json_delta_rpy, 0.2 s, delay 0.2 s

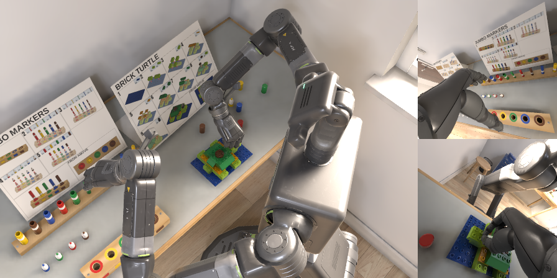R 239 -266 61, -1 1 -100, -87 49 1, 0, tips 15 42 123, 17 53 124, 6 44 71, -10 40 63, -21 39 56. L 471 135 335, 0 0 -100, -100 0 0, 96, tips 15 12 123, 21 -106 124, 4 -106 125, -13 -107 122, -28 -104 102. Base. Camera 93 595 1455, 14 -51 -85, -95 -32 4

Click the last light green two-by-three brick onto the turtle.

{"right": {"position": {"x": -1.0, "y": 0.7, "z": 12.7}, "thumb": {"thumb_x": -0.3, "thumb_y": -3.6, "thumb_z": 1.1}, "index": {"index_x": -1.0, "index_y": 3.7, "index_z": 2.3}, "middle": {"middle_x": 0.0, "middle_y": 0.1, "middle_z": 1.4}, "ring": {"ring_x": 0.1, "ring_y": -0.1, "ring_z": 2.0}, "little": {"little_x": -0.6, "little_y": 0.0, "little_z": 1.6}}, "left": {"position": {"x": -0.6, "y": 0.5, "z": 0.2}}}
